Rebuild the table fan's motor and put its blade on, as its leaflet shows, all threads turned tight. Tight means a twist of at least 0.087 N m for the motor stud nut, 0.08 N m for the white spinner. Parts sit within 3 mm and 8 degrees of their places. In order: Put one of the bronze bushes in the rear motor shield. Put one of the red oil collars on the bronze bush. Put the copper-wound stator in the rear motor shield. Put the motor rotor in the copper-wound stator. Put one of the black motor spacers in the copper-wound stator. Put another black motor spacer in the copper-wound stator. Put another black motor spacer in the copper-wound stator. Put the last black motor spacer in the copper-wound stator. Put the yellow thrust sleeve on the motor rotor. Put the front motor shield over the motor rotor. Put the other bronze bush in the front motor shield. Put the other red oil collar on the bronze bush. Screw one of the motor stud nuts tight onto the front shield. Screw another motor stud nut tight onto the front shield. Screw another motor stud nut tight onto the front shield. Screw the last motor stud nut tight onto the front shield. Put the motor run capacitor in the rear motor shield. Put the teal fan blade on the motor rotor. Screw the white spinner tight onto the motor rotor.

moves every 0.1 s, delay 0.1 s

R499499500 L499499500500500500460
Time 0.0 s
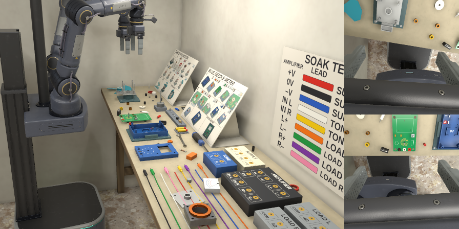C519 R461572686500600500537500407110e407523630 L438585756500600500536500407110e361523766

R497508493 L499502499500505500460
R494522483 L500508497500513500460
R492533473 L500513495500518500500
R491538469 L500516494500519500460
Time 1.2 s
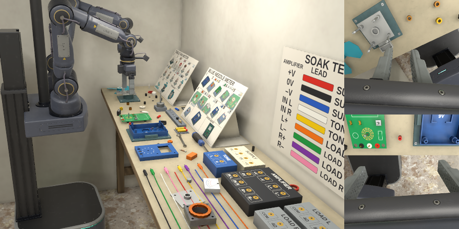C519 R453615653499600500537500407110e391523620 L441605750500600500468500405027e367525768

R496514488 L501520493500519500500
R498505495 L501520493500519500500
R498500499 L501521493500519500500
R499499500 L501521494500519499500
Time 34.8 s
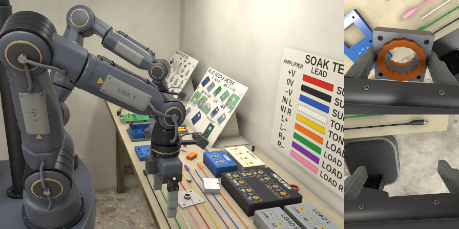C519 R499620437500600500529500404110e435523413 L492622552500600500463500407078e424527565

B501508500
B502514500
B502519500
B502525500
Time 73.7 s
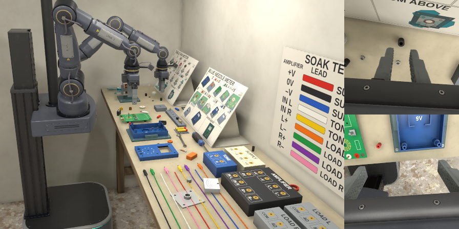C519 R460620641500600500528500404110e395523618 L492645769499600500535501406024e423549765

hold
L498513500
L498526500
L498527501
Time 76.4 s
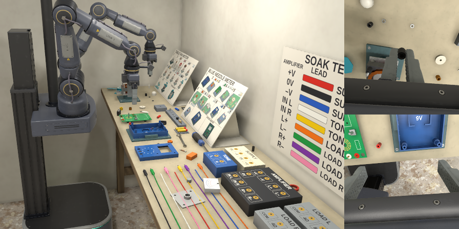C519 R459620641500600500528500404110e395523618 L471619771501600501537500407012e398530767

L448480507
L448480507500499500500
L448482507500498501500
L454494506500498501500
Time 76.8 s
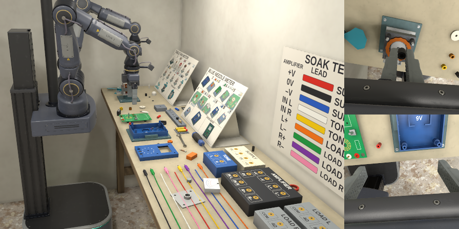C519 R460620641500600500528500404110e395523618 L449610773501600501539500408012e375523769

L461507505
L475521503500499501500
L489531502
L497532501
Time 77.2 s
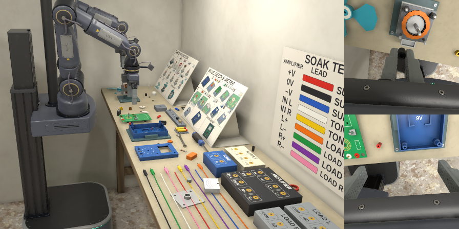C519 R459620641500600500528500404110e395523618 L433612775500600500541500409012e361522771

L500524500
L500514500
L499505500
hold
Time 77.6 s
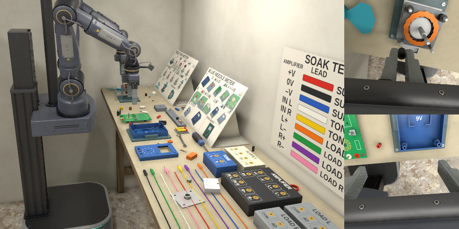C519 R460620641500600500528500404110e395523618 L432623775499600500541501409012e367523771

hold
hold
L499508499
L499516500
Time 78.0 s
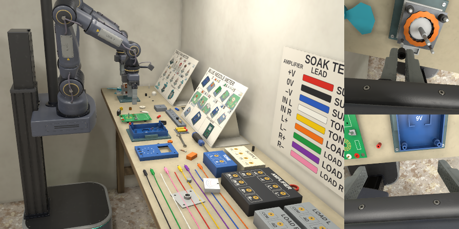C519 R459620641500600500528500404110e395523618 L432624775500600500541501409012e367523771

L499517500
L499512500500501499500
L499508500500508499500
L499504500500515500500
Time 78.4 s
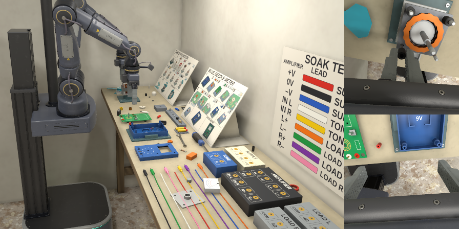C519 R460620641500600500528500404110e395523618 L432631775500600500539500408012e371523771

L499503500500518500500
L499502500500517500500
L499501500500511500500
hold
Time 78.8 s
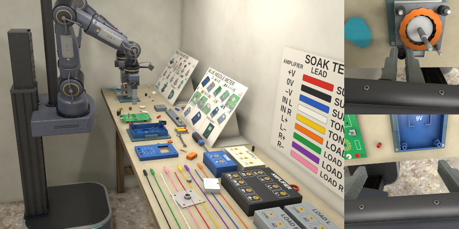C519 R459620641500600500528500404110e395523618 L432632775500600500515500401012e372523772

hold
L499506500
L498512500
L499511500
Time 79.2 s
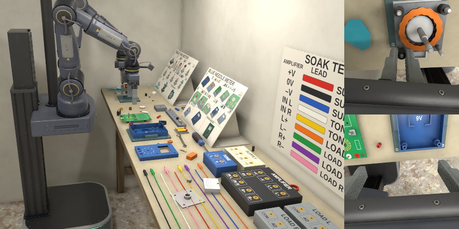C519 R459620641500600500528500404110e395523618 L432634775500600500514500401012e373524772

L499505500500500500510
L499501500500500500508
hold
hold
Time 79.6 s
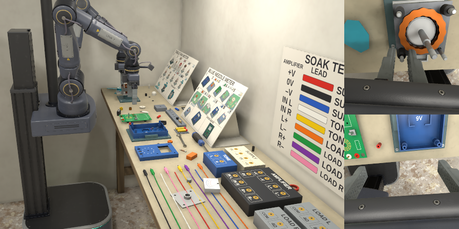C519 R460620641500600500528500404110e395523618 L432636775500600500514500401022e375524772

hold
hold
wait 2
L499483499
L499465499
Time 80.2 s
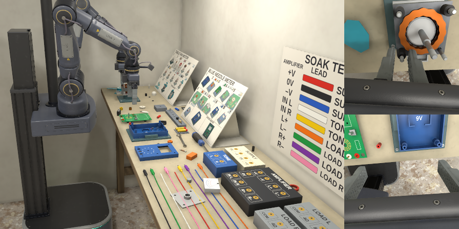C519 R460620641500600500528500404110e395523618 L432636775499600500514500401020e373524772

L499454500
L501451501500500500504
L512458505
L525469510500499500500
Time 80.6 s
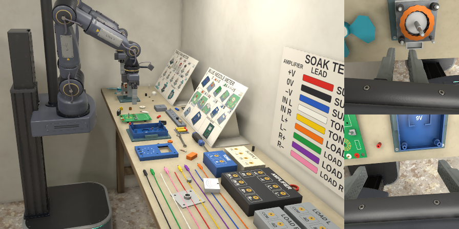C519 R459620641500600500528500404110e395523618 L432619775500600500514500401020e364523771

L536490515
L541510518500499500500
L543519519
L543521519500499500500
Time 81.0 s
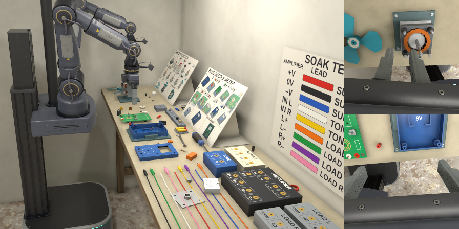C519 R459620641500600500528500404110e395523618 L447613782500600500516500401024e375524772

L539524516500499500500
L533527514500499499500
L522530510500499499500
L512533506
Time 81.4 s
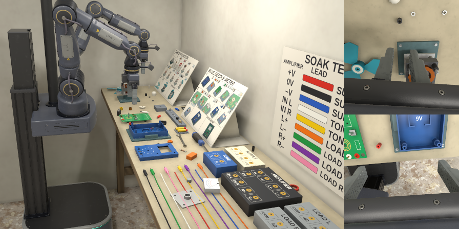C519 R460620641500600500528500404110e395523618 L464624789499600500517500401024e395531774

L506534503501499499500
L501534501
L499528500
L499523499
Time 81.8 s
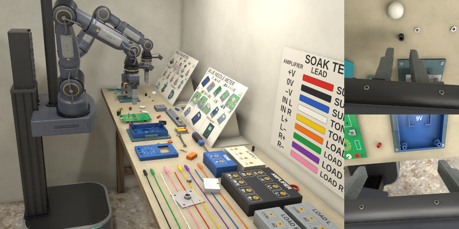C519 R459620641500600500528500404110e395523618 L468639791500600500518500402024e404537776

L499513500
L499505500
hold
hold
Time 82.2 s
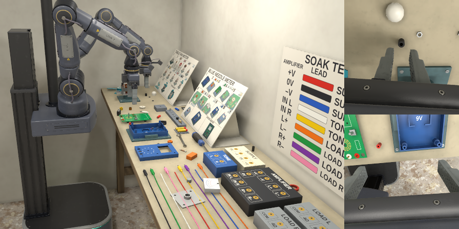C519 R459620641500600500528500404110e395523618 L468645791500600500518500402024e407539776

hold
L499500500500508500500
L499502500500516500500
L499504500500519500500
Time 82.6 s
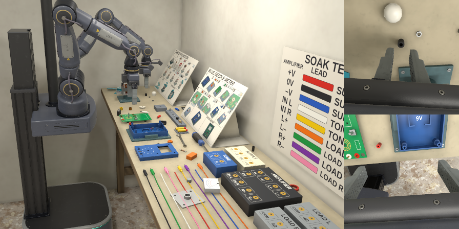C519 R459620641500600500528500404110e395523618 L468646791500600501510501400024e407539777

L499504500500520500500
L498505500500520500500
L499505499499519500500
L499505500500519500500
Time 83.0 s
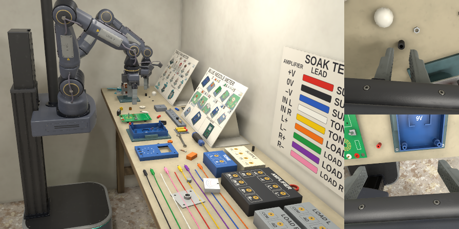C519 R459620641500600500528500404110e395523618 L467648791500600500481500402024e407540779

L499505500500519500500
L499505500500518500500
L499505501500519500500
L499504500500519500500
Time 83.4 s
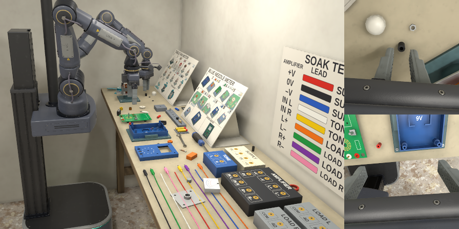C519 R459620641500600500528500404110e395523618 L467650791500600500454500411024e407542782

L499504500500519500500
L500504500500519499500
L499505500500518499500
L499509500500512500500
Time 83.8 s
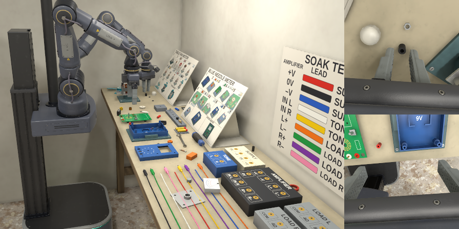C519 R459620641500600500528500404110e395523618 L467653791500600500430500429024e407544784

L499513500500506500500
L499510500500502500500
hold
hold
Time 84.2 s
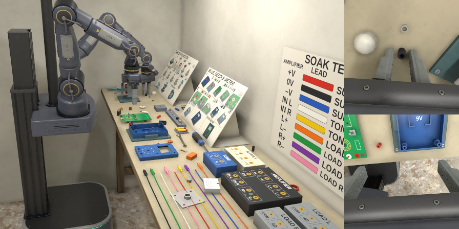C519 R460620641500600500528500404110e395523618 L467657791500600500424500435024e409546786

L499499500500500500476
hold
hold
hold
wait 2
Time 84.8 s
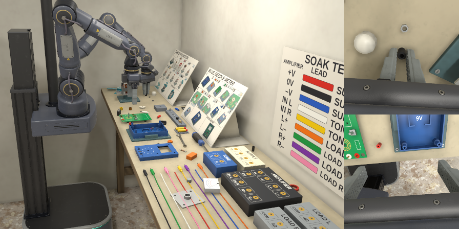C519 R459620641500600500528500404110e395523618 L467657791500600500424500435012e409546786

hold
hold
L500482500
L500463500
L499452499
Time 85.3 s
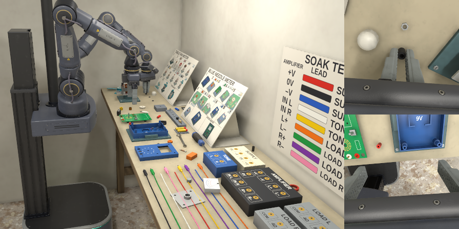C519 R460620641500600500528500404110e395523618 L468652791500600500424500435012e407545786

L499447499
L499446499
L498447499
L491450493
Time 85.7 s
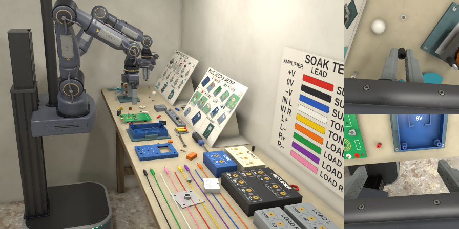C519 R459620641500600500528500404110e395523618 L467629791500600500424500435012e398537782

L483455484500501500500
L472470474
L464483467
L461490464500501500500
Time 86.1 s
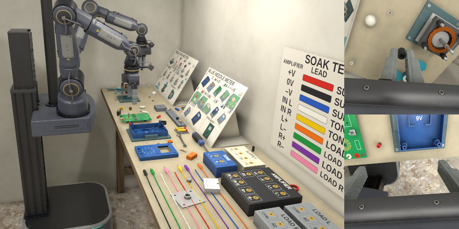C519 R459620641500600500528500404110e395523618 L459613783500600500423501436012e386529778

L460493464
L461498464499501501500
L464503467499501501500
L474515476
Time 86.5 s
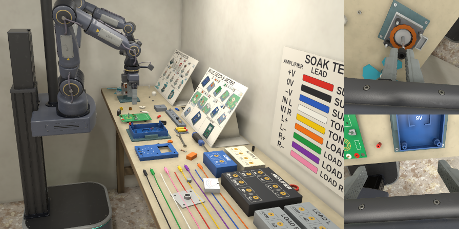C519 R459620641500600500528500404110e395523618 L442611767500600500422500437012e371524774

L483526485500501500500
L492527493
L497523497
L499514500
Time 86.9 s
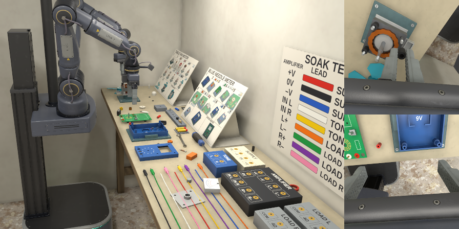C519 R460620641500600500528500404110e395523618 L436621761500600500422500438012e369524773

hold
L499500500
hold
hold
L499508500
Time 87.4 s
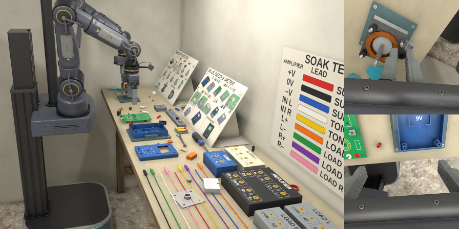C519 R459620641500600500528500404110e395523618 L436624761500600500422500438012e371524774

L499516500
L499517500
L499512500500499500500
L499508500500492500500
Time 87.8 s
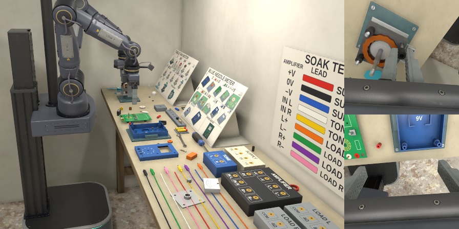C519 R460620641500600500528500404110e395523618 L437630761500600500422500438012e374525774

L499505500500485500500
L499502500500482500500
L498501500500483500500
L499501500500490500500
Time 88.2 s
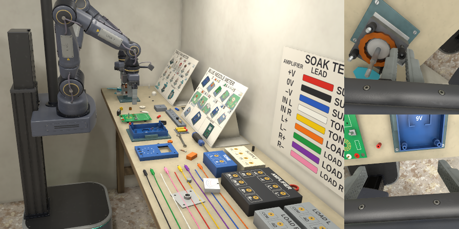C519 R460620641500600500528500404110e395523618 L437632761500600500437500422012e376525774

L499500500
hold
hold
L499507500
L499513500
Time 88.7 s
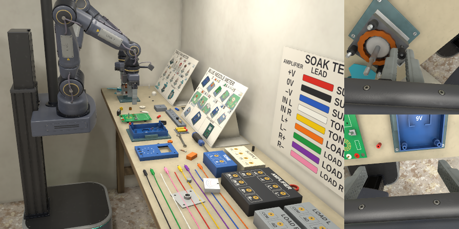C519 R460620641500600500528500404110e395523618 L436632761500600500442500419012e376525774

L499511500
L499505500500500499510
L499501500500500499508
hold
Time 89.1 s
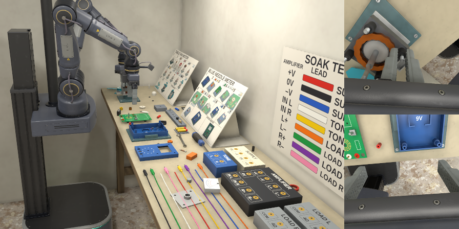C519 R460620641500600500528500404110e395523618 L436636761500600500442500419012e379526774

L499500500
hold
hold
hold
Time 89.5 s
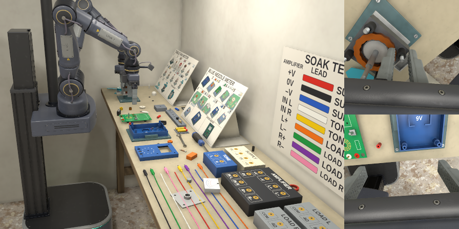C519 R460620641500600500528500404110e395523618 L436637761500600500442500419020e379526774

hold
L499483499
L499466499
L499455500
L499454499500500500509
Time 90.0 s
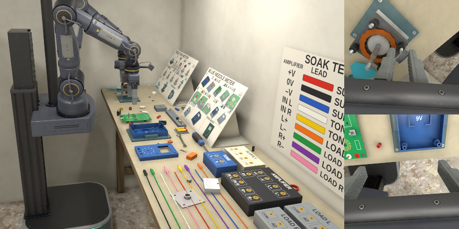C519 R459620641500600500528500404110e395523618 L436627761501600500442500419020e374524773

L499462488
L499476476
L499501469500501501500
L499523465500502501500
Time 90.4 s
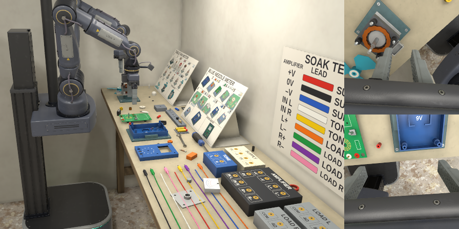C519 R459620641500600500528500404110e395523618 L436614754501600500441500419029e366523772

L499533463500502500500
L498535463
L498534464500502500500
L498533464
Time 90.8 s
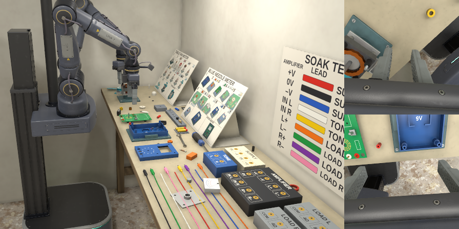C519 R460620641500600500528500404110e395523618 L437628738500600500439500420029e379524770

L498532464500502499500
L498530467499502499500
L498523474
L498515482500501500500
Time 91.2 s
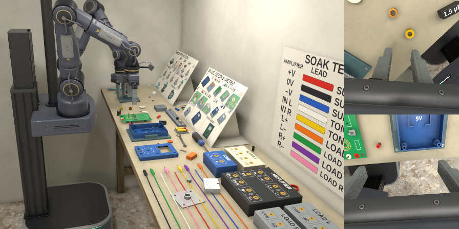C519 R460620641500600500528500404110e395523618 L436642723500600500437500422029e395527762

L499508491
hold
hold
L499500501
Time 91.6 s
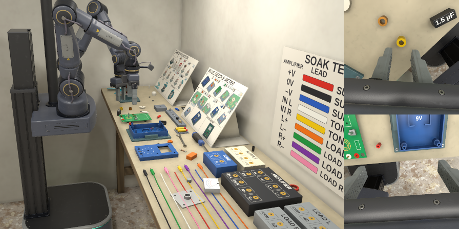C519 R459620641500600500528500404110e395523618 L436645720500600501436500423029e401529758

hold
hold
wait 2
L500513500
L500526499
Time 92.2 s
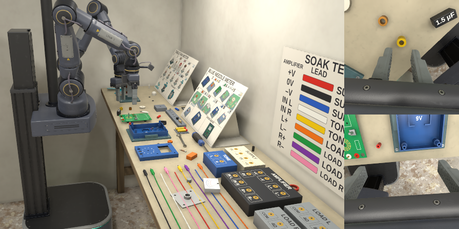C519 R460620641500600500528500404110e395523618 L436645720500600501436500423029e401529758

L500527499
L500520500
L499510500
L499503501
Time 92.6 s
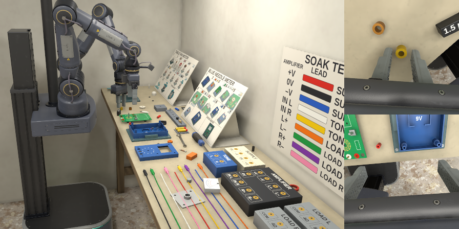C519 R460620641500600500528500404110e395523618 L437656719500600501436500423029e409533754

hold
L499500500499500500471
hold
hold
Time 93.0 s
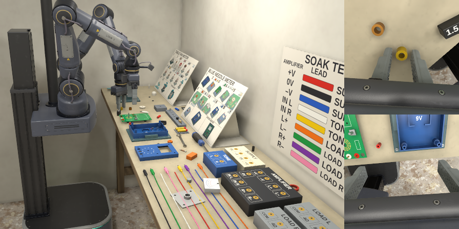C519 R459620641500600500528500404110e395523618 L437657720500600500436500423029e410533753

hold
L499499501
hold
hold
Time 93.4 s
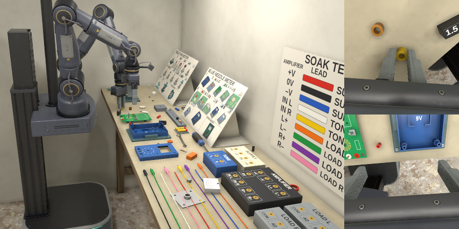C519 R460620641500600500528500404110e395523618 L437657720500600500436500423017e410533754

hold
L499482500
L499463500
L499451503
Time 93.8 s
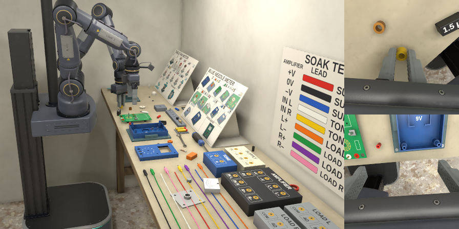C519 R460620641500600500528500404110e395523618 L437652720500600500436500423017e407532755

L500449507
L501453518500499500500
L503458531
L504465541500499500500
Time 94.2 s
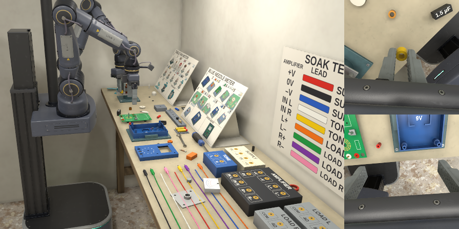C519 R460620641500600500528500404110e395523618 L437631725500600500437500422017e391526763

L504472546501498500500
L505474549501498500500
L505475548
L504475548500498500500
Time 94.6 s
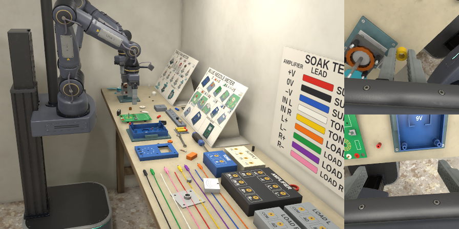C519 R459620641500600500528500404110e395523618 L439618745500600500438500421017e376524770

L504476548
L504484545501498500500
L504494539
L502507526
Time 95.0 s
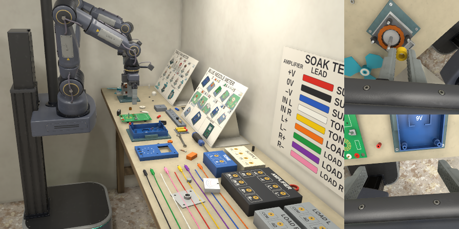C519 R459620641500600500528500404110e395523618 L441610765500600500441500419017e368523773

L500517511
L499514503
L500505500
hold
